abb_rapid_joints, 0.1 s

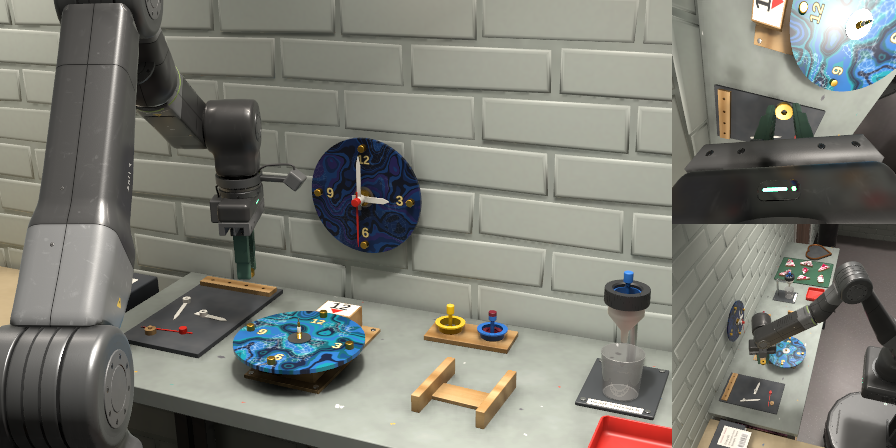R joints -21 46 73 0 59 -88, 619 148 112, 3 1 -100, -94 -34 -3, 24. Torso joints 482. Base. Camera -513 -598 649, 84 44 -33, 45 -89 -4
MoveAbsJ [-21.3,46.2,73.1,0.0,58.8,-88.3], vmax, fine, tool0;
g_MoveTo 23.8;
Set_torso [481.6];
Set_base [0.0,0.0,0.0];

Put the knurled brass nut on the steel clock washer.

MoveAbsJ [-18.9,43.5,78.2,0.3,56.5,-112.3], vmax, fine, tool0;
g_MoveTo 19.0;
